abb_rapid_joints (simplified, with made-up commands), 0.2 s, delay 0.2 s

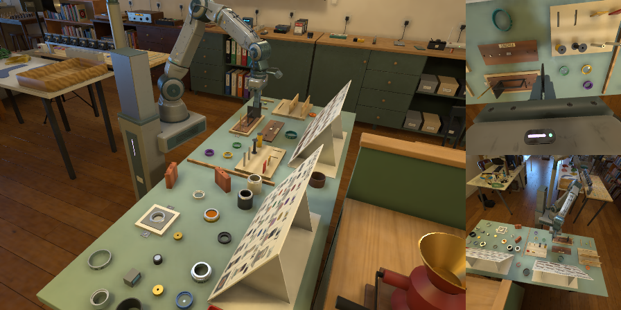R joints 31 23 -60 106 22 63 -21, 146 -444 186, 0 -1 -100, -98 -20 0, 4. Torso joints 489. Base. Camera -871 -1046 680, 68 49 -54, 59 -81 2
MoveAbsJ [31.3,23.0,-59.8,105.9,22.3,63.2,-20.9], v10, fine, tool0;
g_MoveTo 3.9;
Set_torso [489.2];
Set_base [0.0,0.0,0.0];

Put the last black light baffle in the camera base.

MoveAbsJ [9.1,9.5,-65.7,117.0,10.0,59.2,-1.3], v500, fine, tool0;
g_MoveTo 0.0;
